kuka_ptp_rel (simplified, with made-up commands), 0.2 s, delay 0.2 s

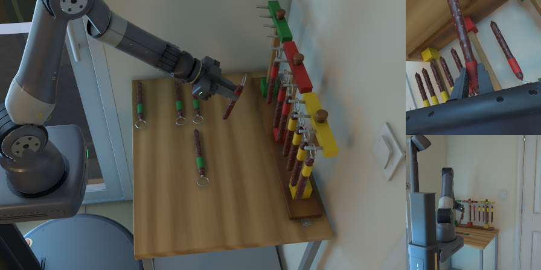R joints -25 36 100 -105 28 138, 610 148 219, 83 -11 -55, 24 95 18, 17. Torso joints 536. Base. Camera 412 -746 1078, 8 65 -75, 99 -11 1

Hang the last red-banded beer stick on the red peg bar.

PTP_REL {A1 1.04, A2 2.10, A3 -3.00, A4 -9.18, A5 0.85, A6 1.49}
GRIP(15.2)
